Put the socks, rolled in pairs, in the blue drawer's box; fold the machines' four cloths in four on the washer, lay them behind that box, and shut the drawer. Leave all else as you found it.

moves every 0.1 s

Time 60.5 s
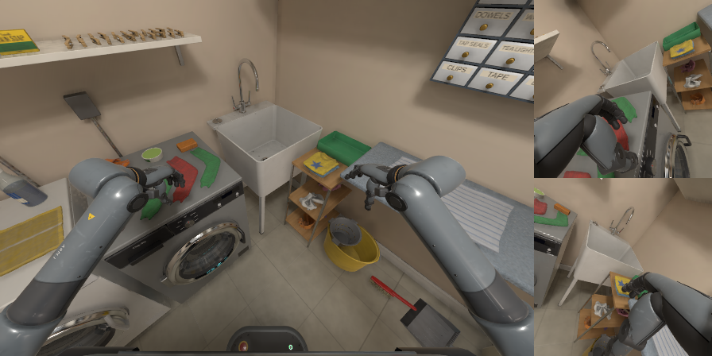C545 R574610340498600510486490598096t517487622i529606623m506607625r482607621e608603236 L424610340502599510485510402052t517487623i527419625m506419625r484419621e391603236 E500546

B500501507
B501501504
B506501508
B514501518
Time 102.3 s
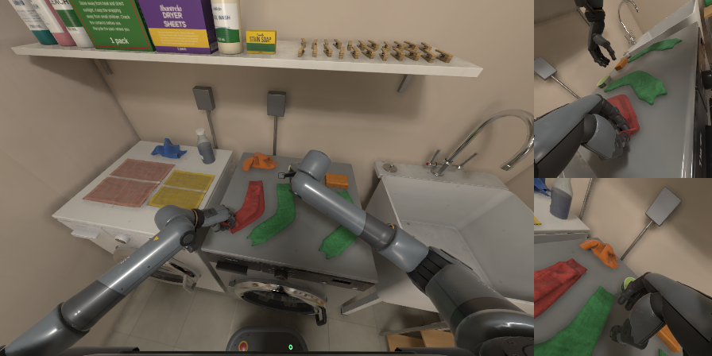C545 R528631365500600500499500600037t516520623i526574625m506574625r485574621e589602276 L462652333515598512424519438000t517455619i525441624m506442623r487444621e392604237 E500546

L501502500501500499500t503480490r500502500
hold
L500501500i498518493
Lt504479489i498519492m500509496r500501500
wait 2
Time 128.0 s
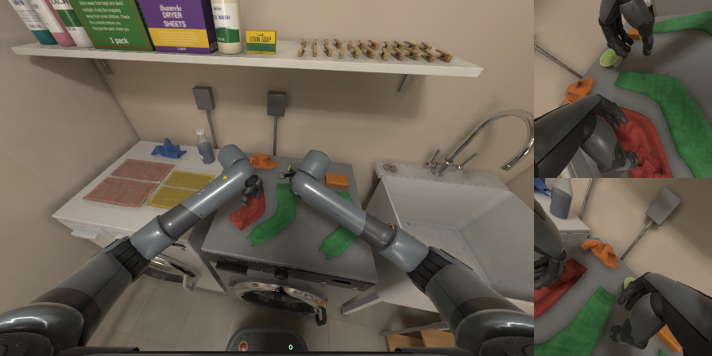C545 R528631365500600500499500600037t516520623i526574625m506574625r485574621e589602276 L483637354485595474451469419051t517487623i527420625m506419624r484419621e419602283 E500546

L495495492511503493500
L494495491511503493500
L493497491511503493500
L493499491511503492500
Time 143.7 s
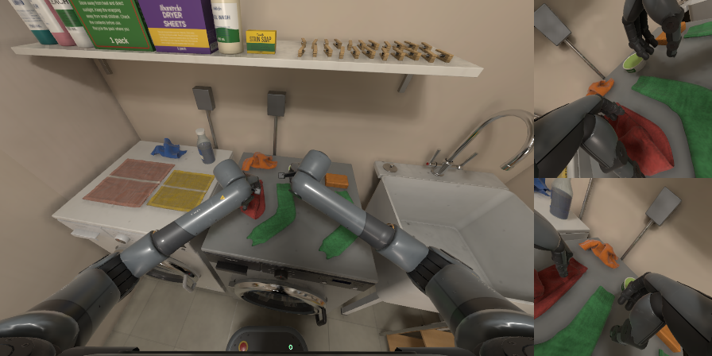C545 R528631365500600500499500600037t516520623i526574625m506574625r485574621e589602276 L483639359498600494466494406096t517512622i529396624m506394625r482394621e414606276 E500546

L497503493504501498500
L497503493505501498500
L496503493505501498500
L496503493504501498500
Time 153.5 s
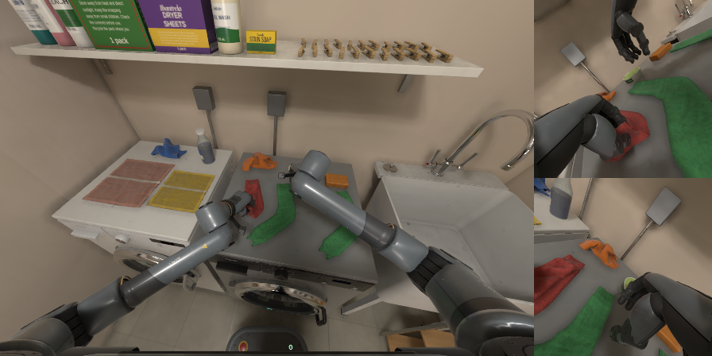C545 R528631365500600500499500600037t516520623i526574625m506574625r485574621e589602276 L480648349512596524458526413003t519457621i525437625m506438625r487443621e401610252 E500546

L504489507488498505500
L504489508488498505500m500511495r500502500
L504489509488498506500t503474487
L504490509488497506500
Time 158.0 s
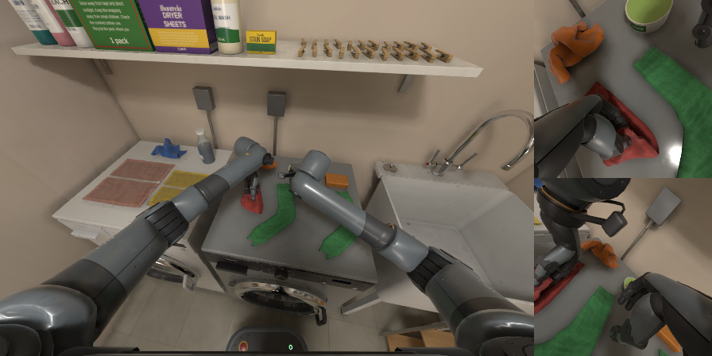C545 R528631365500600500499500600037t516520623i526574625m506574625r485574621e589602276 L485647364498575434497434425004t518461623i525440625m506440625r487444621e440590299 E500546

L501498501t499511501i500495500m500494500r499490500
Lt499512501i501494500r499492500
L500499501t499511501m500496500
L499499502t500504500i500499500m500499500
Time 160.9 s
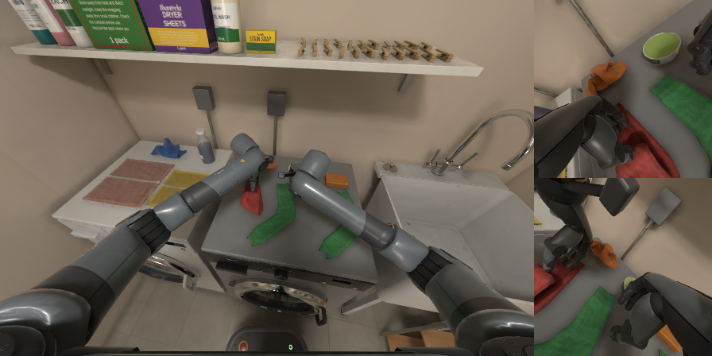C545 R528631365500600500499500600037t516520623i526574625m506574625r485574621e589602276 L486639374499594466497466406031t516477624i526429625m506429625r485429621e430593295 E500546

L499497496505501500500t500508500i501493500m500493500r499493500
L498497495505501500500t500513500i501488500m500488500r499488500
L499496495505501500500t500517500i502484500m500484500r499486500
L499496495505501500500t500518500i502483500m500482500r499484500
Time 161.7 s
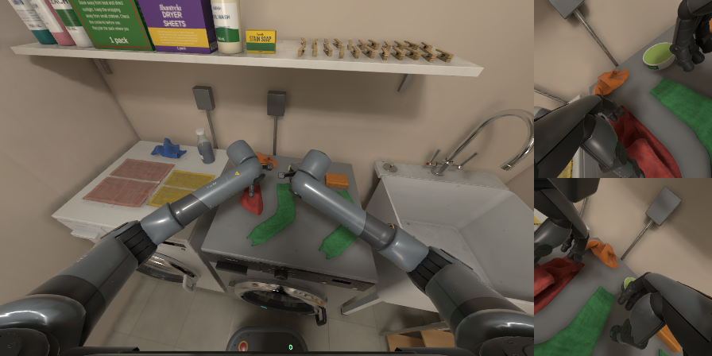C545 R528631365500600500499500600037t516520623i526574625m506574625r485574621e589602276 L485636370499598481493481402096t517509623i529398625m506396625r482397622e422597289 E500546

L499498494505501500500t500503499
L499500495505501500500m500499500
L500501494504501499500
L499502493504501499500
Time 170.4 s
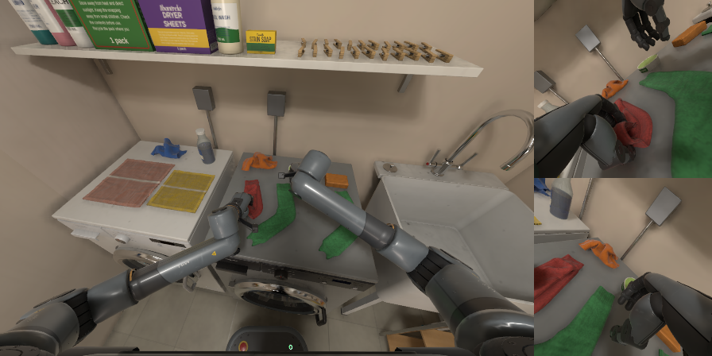C545 R528631365500600500499500600037t516520623i526574625m506574625r485574621e589602276 L479650351505596526482527405031t517477623i526429624m506429625r486434621e402608259 E500546

L500501500r500501500
L500501501t500503501i500498501m500498500r500496500
L500501502501500500500t500504501i500497501m500496500r499492500
L501501503i500496501m500496500r499491500
L500502503501500500500t499501500i500499500m500499500r500496500
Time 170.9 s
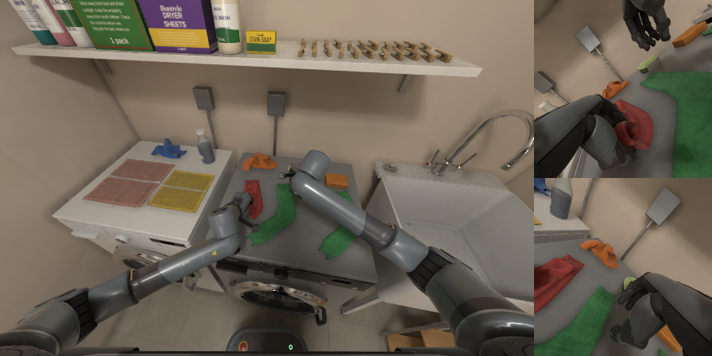C545 R528631365500600500499500600037t516520623i526574625m506574625r485574621e589602276 L480650352505596527482528406037t517480624i526426625m506426625r485428621e402608259 E500546

L500503503i500501500
L500504503502500500500t500498500r500504499
L500504504t501491499i500505499m500502500r501506499
L500504504502500499500t502481497i499510498m500504499
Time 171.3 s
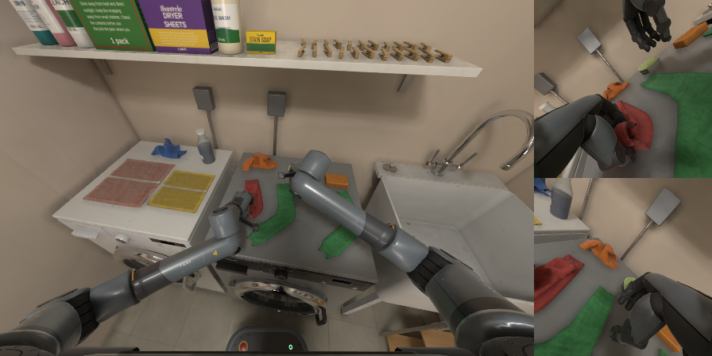C545 R528631365500600500499500600037t516520623i526574625m506574625r485574621e589602277 L480650353505596529482529406036t516480623i526427625m506427625r485428621e402608259 E500546

L500504504502500499500t503471492i499516496m500508498
L500502503503500500500t503470489i499517495m500510497r500503500
L500500502503500500500t502479491i499514496m500509498r500504500
L500501501502500499500i499513496m500508498r500505500
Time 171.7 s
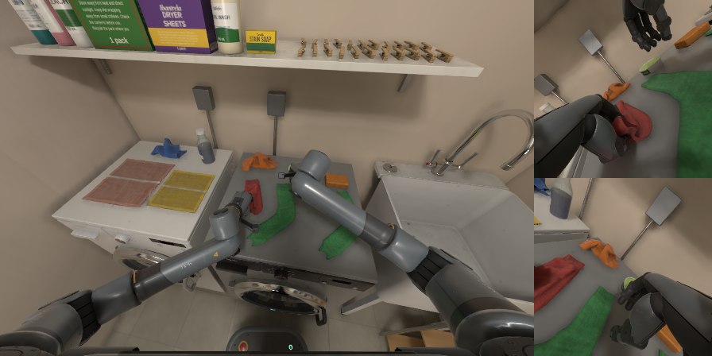C545 R528631365500600500499500600037t516520623i526574625m506574625r485574621e589602276 L480651354506594532482533407006t518459619i525437623m506434623r486434621e403609258 E500546

L500501502502500499500t502485494r500504500
L501501503503500500500t502482492i499515495m500508498r500504500
L501501502504500500500r500503500
L500501502504500499500t502480491i499517495m500508498r500503500
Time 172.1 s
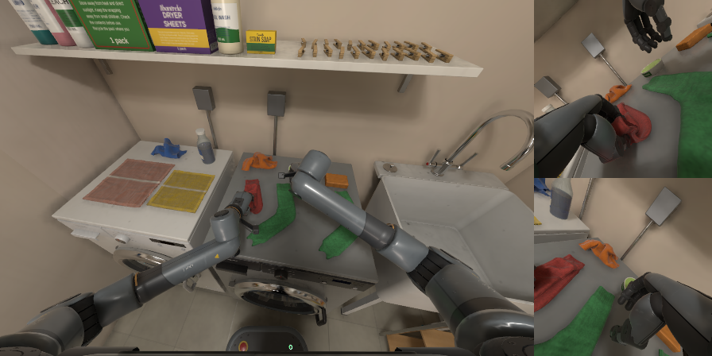C545 R528631365500600500499500600037t516520623i526574625m506574625r485574621e589602276 L480651355507593536482537409005t518458620i525437623m506436623r486439621e404610257 E500546

L499502502504500499500t502479490i499518494m500508497
L500502502505500499500m500509497r500502500
L500502502507500498500t502478489i498519493m500510497r500502500
L500502502506500499500r500502500
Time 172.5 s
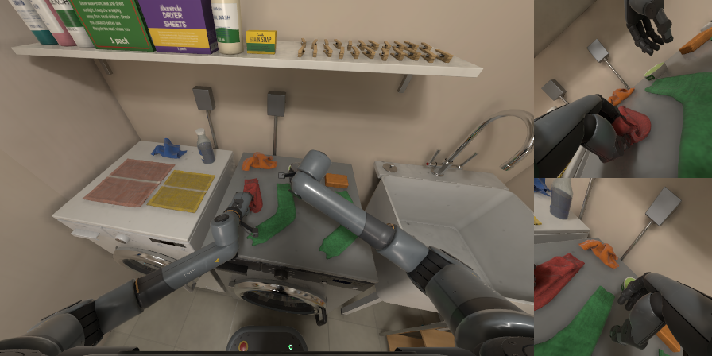C545 R528631365500600500499500600037t516520623i526574625m506574625r485574621e589602276 L480651356509590544483545412005t518458620i525437624m506437624r486441621e405612254 E500546

Lr500502500
Lt503477489i498520493
L500501500
Lm500510496r500502500
Lt502476488i498520492
hold
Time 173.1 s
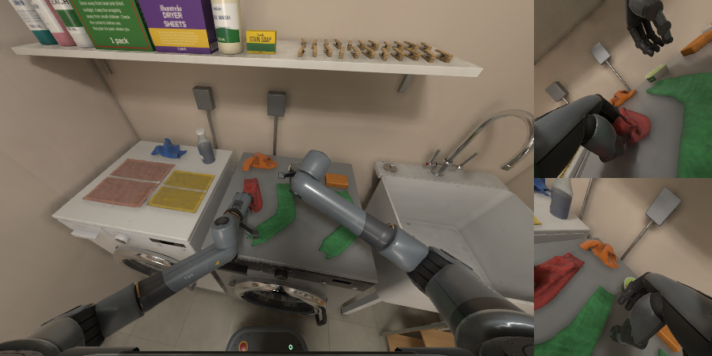C545 R528631365500600500499500600037t516520623i526574625m506574625r485574621e589602276 L480651356509588546484547413004t519459620i525438625m506438624r487443621e406613253 E500546

Lm500510496
hold
L500499501497500500500i498521492
L500495503492500501500
L500492505488500502500
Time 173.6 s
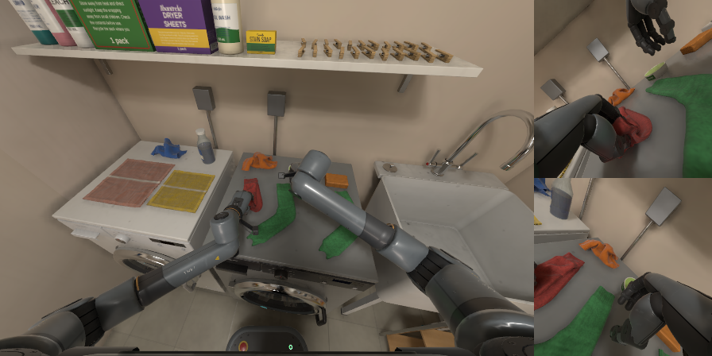C545 R528631365500600500499500600037t516520623i526574625m506574625r485574621e589602276 L480650357508592539483540410004t518459621i525438625m506438624r487443621e405612255 E500546

L501490505487500503500t503475488m500510496r500502500e495485526
L502489505486500503500
L501489507486499503500m500510496
L502489508486498502500t503474487
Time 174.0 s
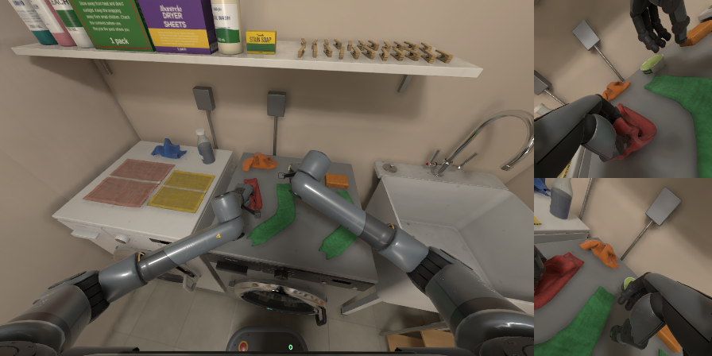C545 R528631365500600500499500600037t516520623i526574625m506574625r485574621e589602276 L481646359504598519483520403004t518460621i525439625m506439624r487444621e404606266 E500546

L502489509486498502500m500510496
L502490510485498503500i498521492
L502490510485498503500t503473487m500510496
L502491507489498502500
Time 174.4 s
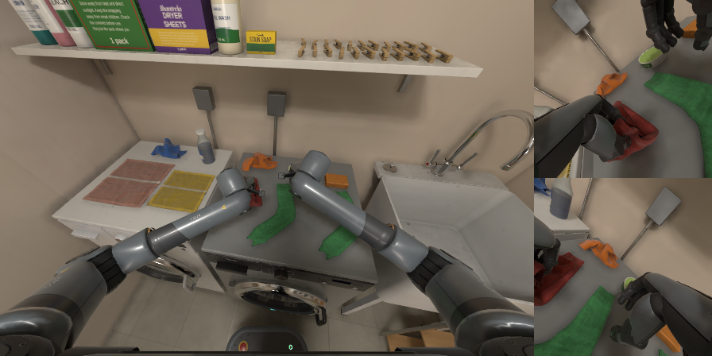C545 R528631365500600500499500600037t516520623i526574625m506574625r485574621e589602276 L481642362500600498486498401004t518460622i525439625m506439624r487444621e409601277 E500546

L501495503494499501500i498521491m500510496r500501500
Lt503472486m500511496r500502500
Lt503471486
hold
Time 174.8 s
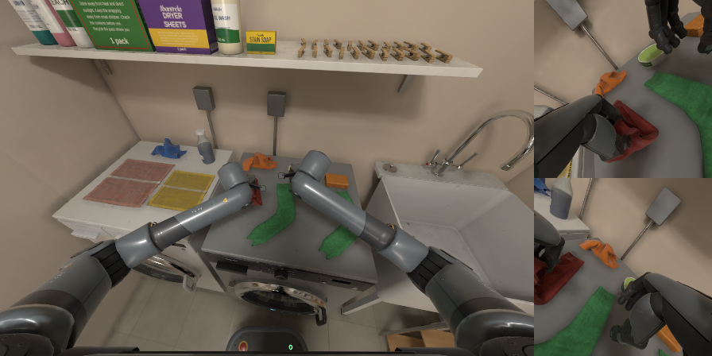C545 R528631365500600500499500600037t516520623i526574625m506574625r485574621e589602276 L482641362499600495487495401004t518460622i525439625m506440625r487446622e411600280 E500546

Li498521491
Li498522491m500511495r500501499
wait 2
Lt503470485r500501500
L500500502499500500500
L500500506495499500500
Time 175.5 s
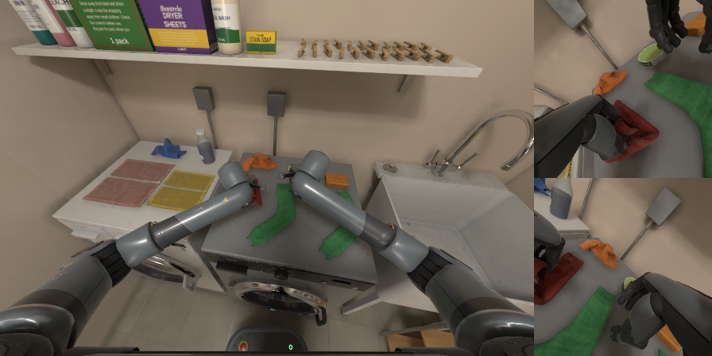C545 R528631365500600500499500600037t516520623i526574625m506574625r485574621e589602276 L482642363499600493487493401004t518460622i525440625m506440625r487446621e411600280 E500546

L501499509492498501500
L501498510490498501500
L502498510490498501500
L501499509490498501500
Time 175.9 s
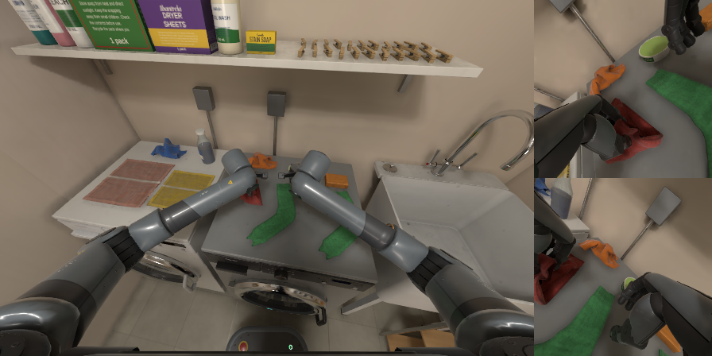C545 R528631365500600500499500600037t516520623i526574625m506574625r485574621e589602276 L482641367498598478490478403004t518461622i525440625m506440625r487446621e416597287 E500546

L501500509490498501500m500512495
L501501510490498501500
L501501510490497501500
L501502510490497501500r500501500
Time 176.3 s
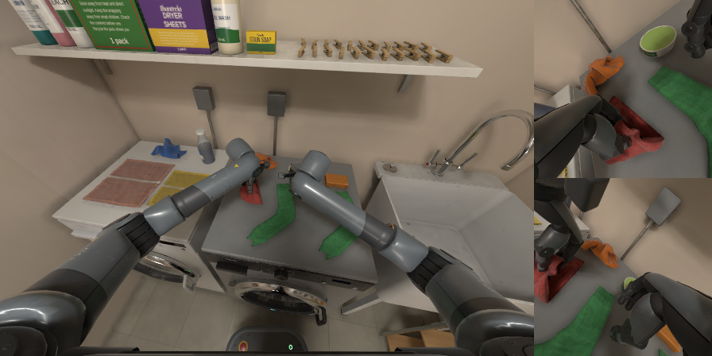C545 R528631365500600500499500600037t516520623i526574625m506574625r485574621e589602276 L482641370498593463495463407004t518461623i525440625m506440625r487447621e424593293 E500546

L501502511490498501500
L501503510491498501500
L500503509491498500500t504469484
L500504507492498500500
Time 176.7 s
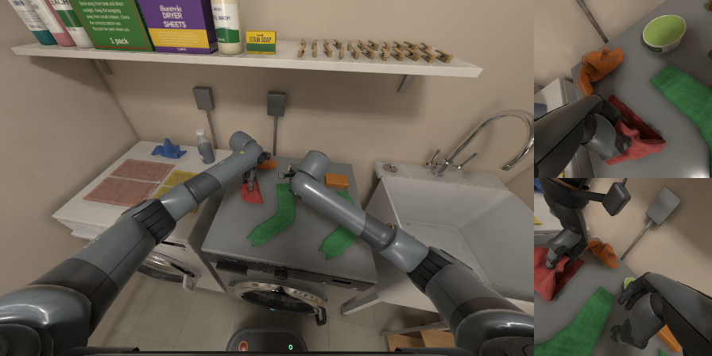C545 R528631365500600500499500600037t516520623i526574625m506574625r485574621e589602276 L483643374499587450498450414004t518461623i525441625m506440625r487447621e433588299 E500546

L500504506493498500500
L500504505493498500500
L500504504493498500500
L500504502494498500500
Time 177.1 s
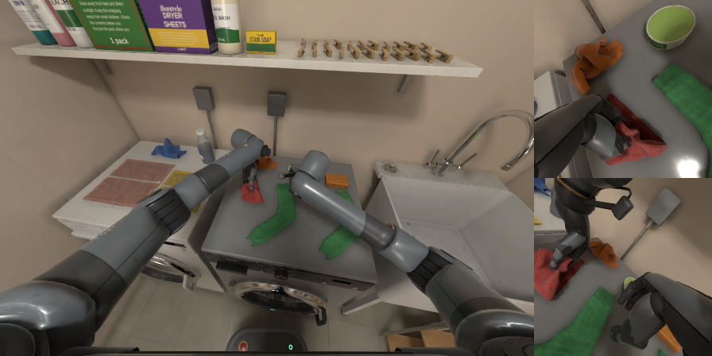C545 R528631365500600500499500600037t516520623i526574625m506574625r485574621e589602276 L483644376501581442500442419004t517461623i525441625m506441625r487447621e442583303 E500546

L499504501495499501500
L499503499496499500500
L500502497497499500500i498521491
L500503496498499500500
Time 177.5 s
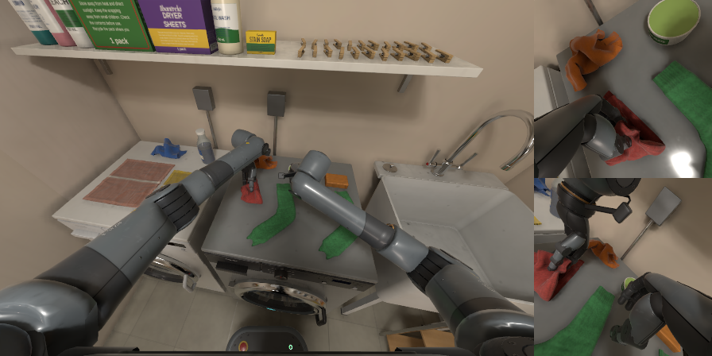C545 R528631365500600500499500600037t516520623i526574625m506574625r485574621e589602276 L483646375502577436502436423004t517461623i525441625m506441625r487447621e447581304 E500546

L500503495498499500500
L500503494498499500500
L500502495
hold
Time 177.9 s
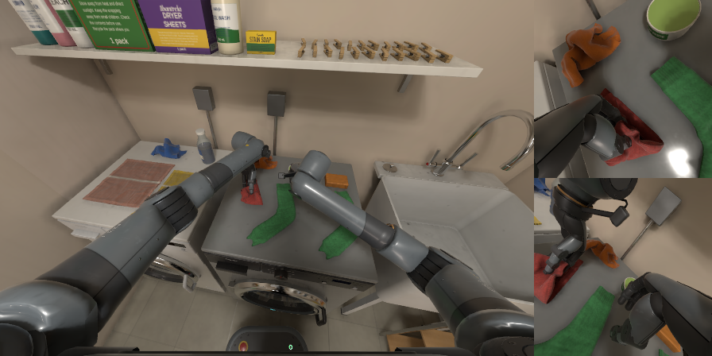C545 R528631365500600500499500600037t516520623i526574625m506574625r485574621e589602276 L483647373502576435503435424004t517461623i525441625m506441625r487447621e446582303 E500546

Lt504468484
L500500500499500500500
hold
Li498521491
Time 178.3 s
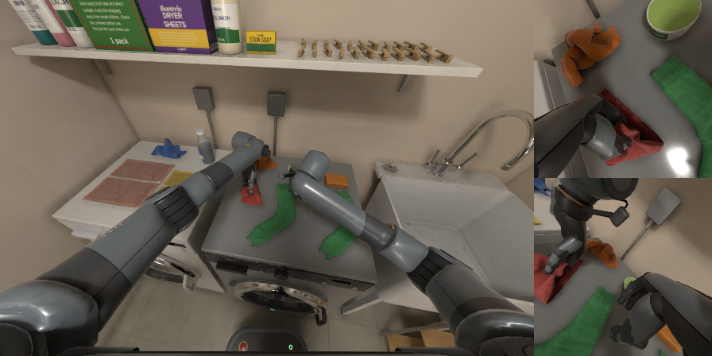C545 R527631365500600500499500600037t516520623i526574625m506574625r485574621e589602276 L483647373502575434503434425004t517462623i525441625m506441625r487447621e447582303 E500546

hold
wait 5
L500499500t503473488i499517493m500509496r500499500
L500498501t501489495i499507497m500502498r499494500
L500498501t500506500i500497500m500496500r499489500
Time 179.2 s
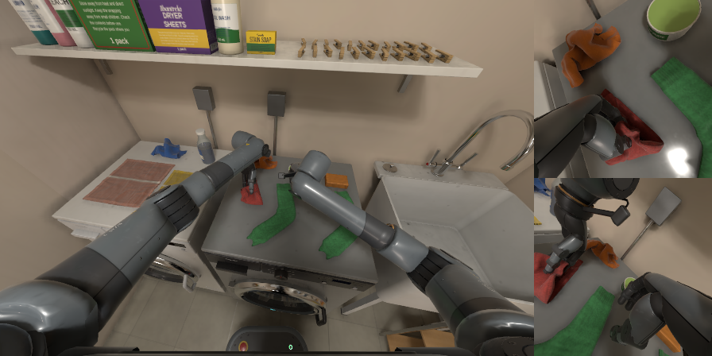C545 R528631365500600500499500600037t516520623i526574625m506574625r485574621e589602276 L483647373502575434503434425006t517462623i525441625m506440625r487444621e447581304 E500546

L500499501t500510501i501494500m500495500r499490500
L500499501t500510501i501494500m500495500r499493500
L500498502501500500500t500508501i500495500
L500498502502500500500t500502500i500499500m500499500
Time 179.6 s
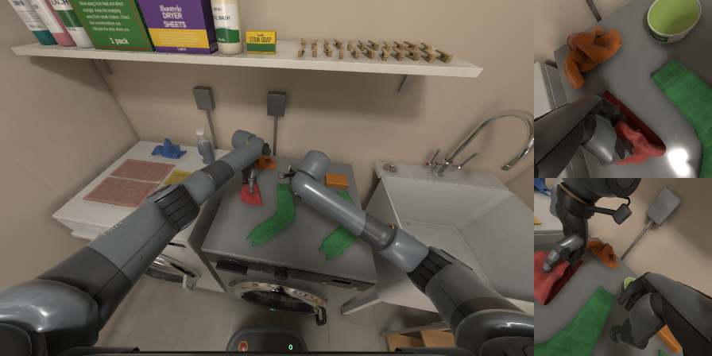C545 R528631365500600500499500600037t516520623i526574625m506574625r485574621e589602276 L483646374502575434502434425021t517472624i525435625m506435625r486435621e448581304 E500546

L499499503503500500500
L499499505505500500500
L500498506506500500500t500499500
L500498507507500500500
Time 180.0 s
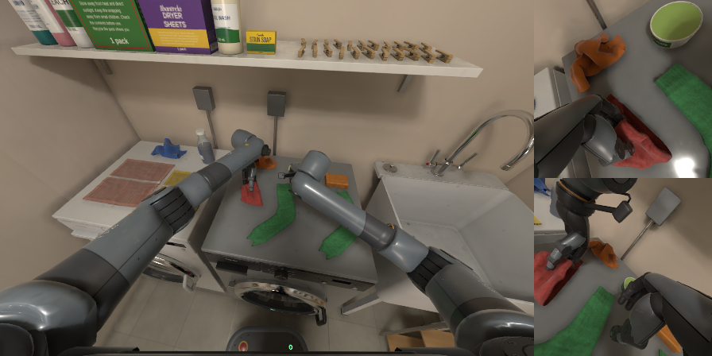C545 R528631365500600500499500600037t516520623i526574625m506574625r485574621e589602276 L483645376502581441503441419021t517472624i525435625m506435625r486435621e445582303 E500546

L499499507507500500500
L500499506507500501500
L500498506507500501500
L500496506507500500500t500502500i500497500m500498500r500497500e488502498
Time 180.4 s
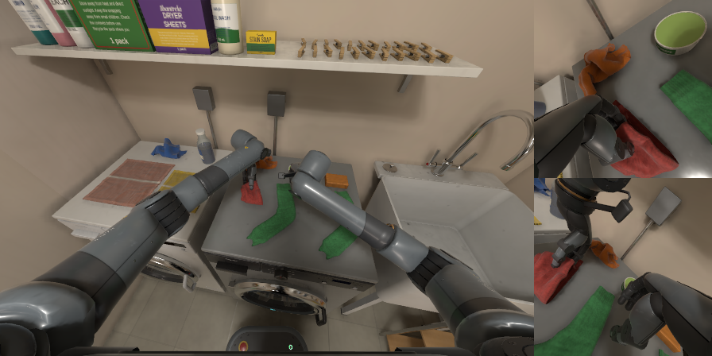C545 R528631365500600500499500600037t516520623i526574625m506574625r485574621e589602276 L482645380501587450503450414020t517472624i525435625m506435625r486435621e441584302 E500546

L500494505507500500500t500505500i501494500m500495500r499494500
L499492505507500500500
L500491504507500500500i500497500
L500491503506500500500
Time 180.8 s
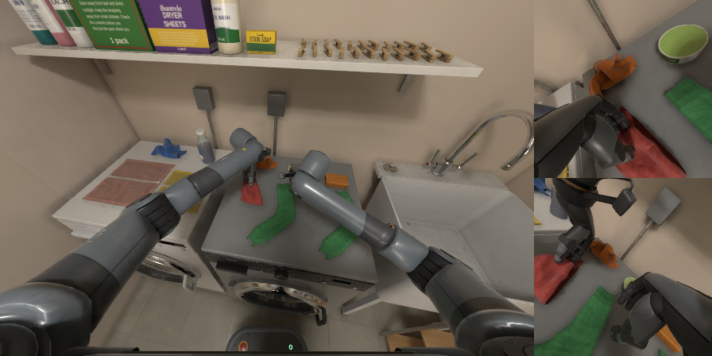C545 R528631365500600500499500600037t516520623i526574625m506574625r485574621e589602276 L483641382501591459503459409030t517476624i526429625m506430625r485429621e436585301 E500546

L500490503506500500500
L500490504506500500500
L500494502504500500500
hold
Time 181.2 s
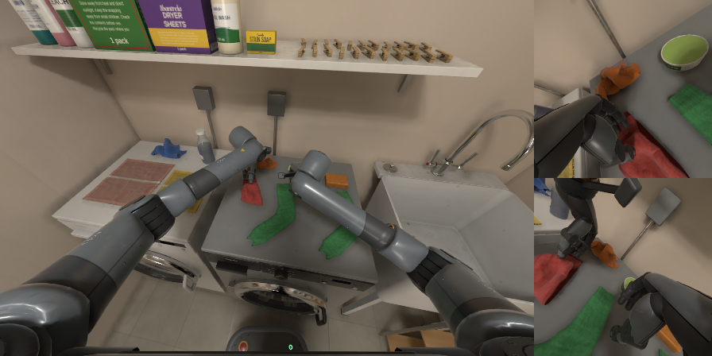C545 R528631365500600500499500600037t516520623i526574625m506574625r485574621e589602276 L482638384501594466503466406030t517476624i526429625m506430625r485429621e433586300 E500546

hold
hold
L500498498502499500500t500505500i500496500m500495500r500496500
L500496495504499500500t500511500i501490500m500490500r499490500
L499496494505500500500t500516500i501485500m500485500r499488500
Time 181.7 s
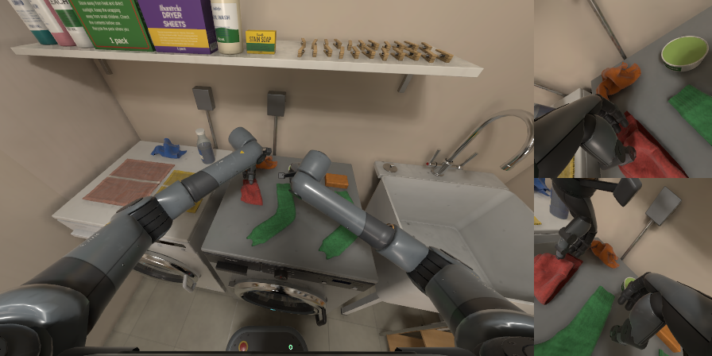C545 R527631365500600500499500600037t516520623i526574625m506574625r485574621e589602276 L482638383501595469504469405038t517481624i526426625m506425625r485425621e430587299 E500546

L500496494505500500500t500518500i502483500m500483500r499486500
L500496495505499501500t500518500i502482500m500482500r498483500
L501496495505499501500t500518499i502482500m500482500r498482499
L501496495505500500500t500515498i501486499m500485500r498484499
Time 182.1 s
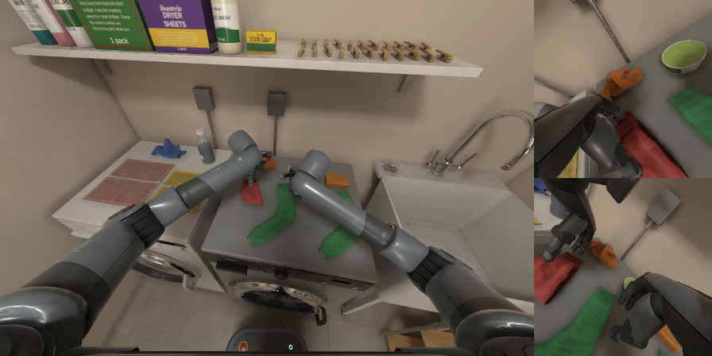C545 R528631365500600500499500600037t516520623i526574625m506574625r485574621e589602276 L483636381501597477505477403083t517503624i528403625m506404625r483405622e426590297 E500546

L500496495505500500500r499489499
L500497494505499500500i500497499
L501498494505500500500r500498500
L501499495504500500500
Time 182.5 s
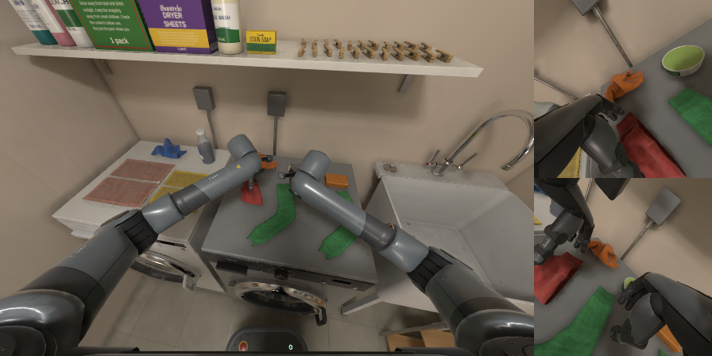C545 R528631365500600500499500600037t516520623i526574625m506574625r485574621e589602276 L483635379501599485505485401096t517512622i529396624m506395625r482394621e423592294 E500546

L501500496503500500500
L501502496503500500500
L501503496503500500500
L501503496503499500500
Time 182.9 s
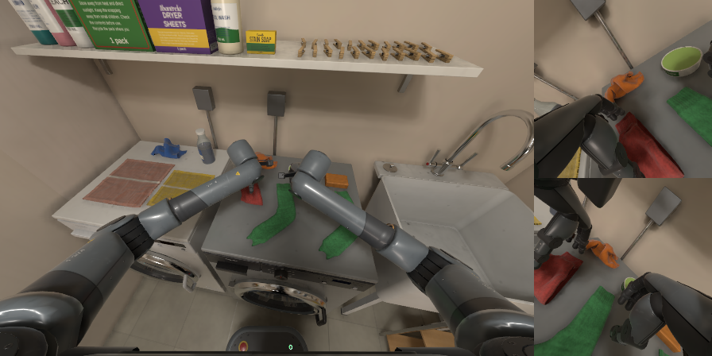C545 R528631365500600500499500600037t516520623i526574625m506574625r485574621e589602276 L483635377501599489505489401096t517512622i529397625m506395625r482394621e421594292 E500546

L501503496503499501500
L500504495503500501500
L500503495503500500500
L501502496503500500500
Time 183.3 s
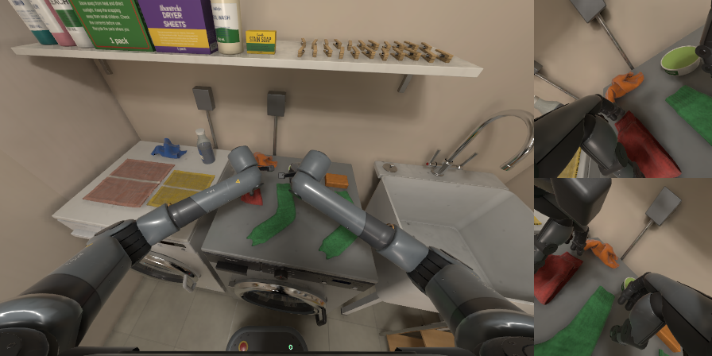C545 R528631365500600500499500600037t516520623i526574625m506574625r485574621e589602276 L483637375500600494506494400096t517512622i529397625m506395625r482394621e419596290 E500546

L501503496503500500500
L501503496503500500500
L501503496503500500500
L501504496503500500500
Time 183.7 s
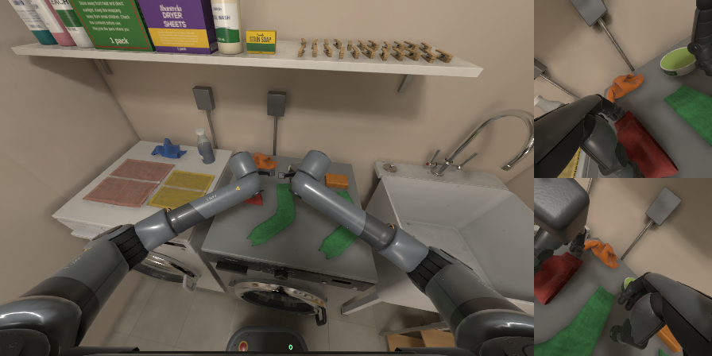C545 R528631365500600500499500600037t516520623i526574625m506574625r485574621e589602276 L484638374500600499506499400096t517512622i529397625m506395625r482394621e418597288 E500546

L501505497502500500500
L501506498502500500500e498500499
L500506499
L500507499
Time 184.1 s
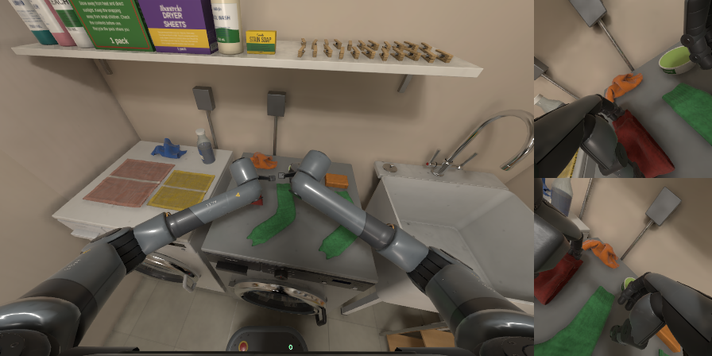C545 R528631365500600500499500600037t516520623i526574625m506574625r485574621e589602276 L484640373500600502506502400096t517512622i529397624m506395625r482394621e417598287 E500546

L500509499
L500509500
L500508500
L500507500
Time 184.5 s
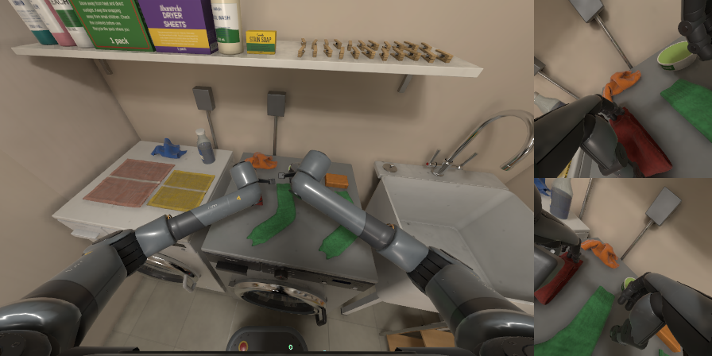C545 R528631365500600500499500600037t516520623i526574625m506574625r485574621e589602276 L484644373500600502506502400096t517512622i529397624m506395625r482394621e418599286 E500546

L500507499
L500507499
L500506498
L500504497501500500500
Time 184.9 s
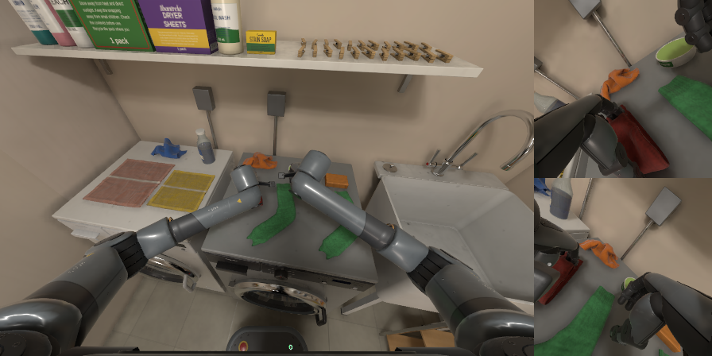C545 R528631365500600500499500600037t516520623i526574625m506574625r485574621e589602276 L484647373500600502506502400096t517512622i529397624m506395625r482394621e418600285 E500546

L500503495i500499500r500501500
L500502494502500500500
L501501493t500499501m500501500
L501501492501500500500
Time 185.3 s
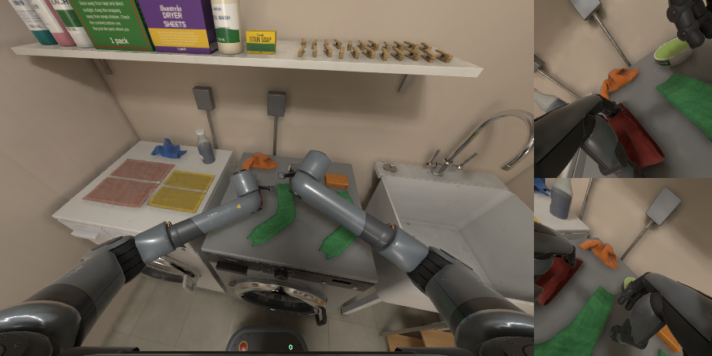C545 R528631365500600500499500600037t516520623i526574625m506574625r485574621e589602276 L484648370500600504506504400096t517512622i529396624m506395625r482395621e417601283 E500546

L500501492502500501500
L500502492
L500502493502500500500i500501500r500501500
L500501493
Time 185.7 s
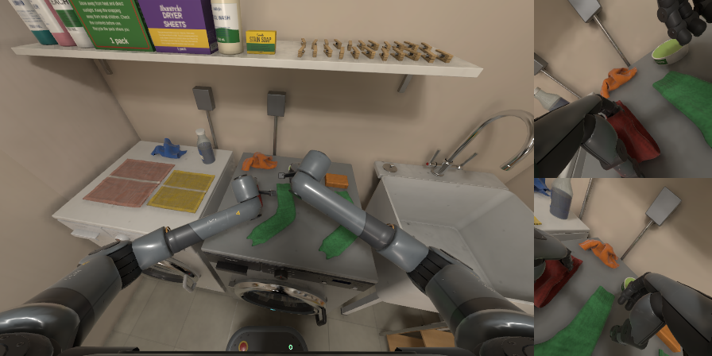C545 R528631365500600500499500600037t516520623i526574625m506574625r485574621e589602276 L484649367500600506506506400096t517511623i529396624m506395625r482395621e416603281 E500546

L501501493502500500500t500499500m500501499
L501502493
L500501493502500500500m500501500r500501500
L500501493502500500500
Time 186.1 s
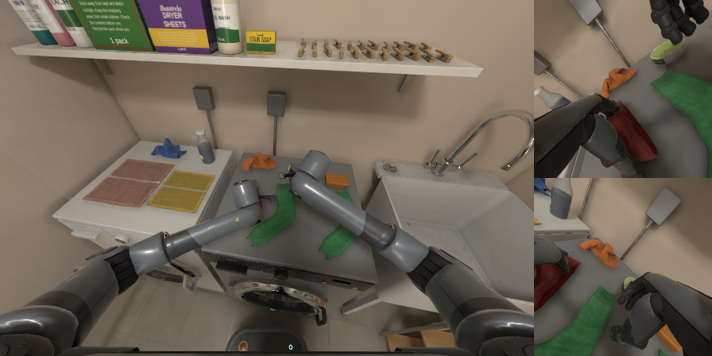C545 R528631365500600500499500600037t516520623i526574625m506574625r485574621e589602276 L485649364500600510506510401096t517510623i529397624m506396624r482396621e414604278 E500546

L501502492502500500500i500501501
L501502492e497501497
L501501493501500500500e496500498
hold
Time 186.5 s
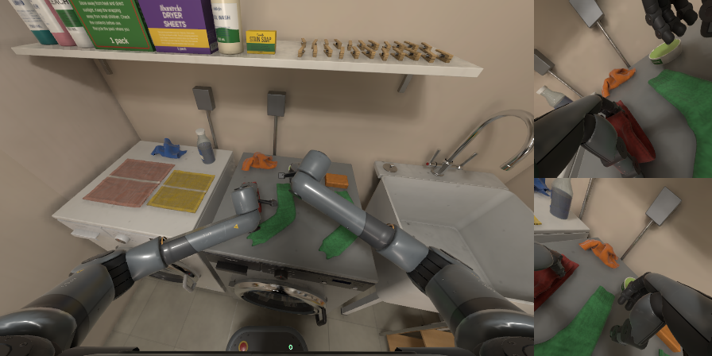C545 R528631365500600500499500600037t516520623i526574625m506574625r485574621e589602276 L485650361500599512506512401096t517510623i529397625m506396625r482397621e413604277 E500546

hold
hold
hold
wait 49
L499498499505500501500t500501500i500499500m500499500r500499500
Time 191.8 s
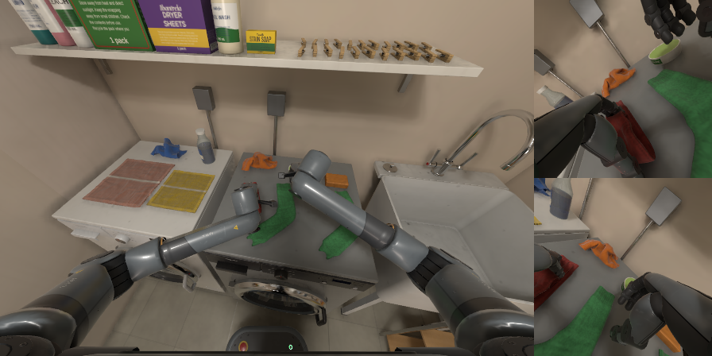C545 R528631365500600500499500600037t516520623i526574625m506574625r485574621e589602276 L485650361500599512506512401096t517510623i529398625m506396625r482397621e413604277 E500546

L499496498508500501500
L499495497509500500500i500499500
L498495498509500500500
L498496498510500501500
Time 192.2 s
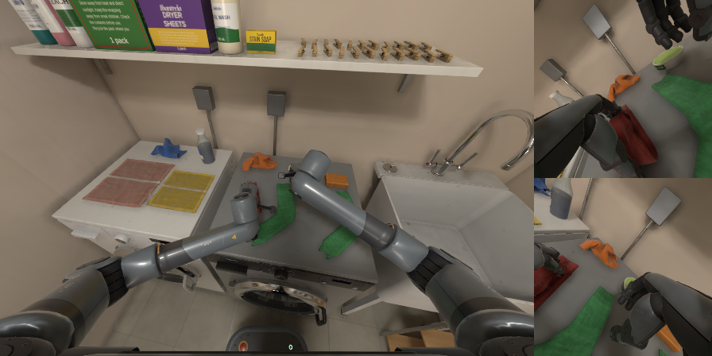C545 R528631365500600500499500600037t516520623i526574625m506574625r485574621e589602276 L484648360499597525506525403096t517510623i529397624m506396625r482396621e411606274 E500546

L499497498509500501500t500497501i500503500m500502500r500503500
L499498498507500500500t500491501i499506500m500508500r501506500
L499499498505500500500t500491501m500505500
L499500497504500500500t500495500i500505500m500505500r501506500
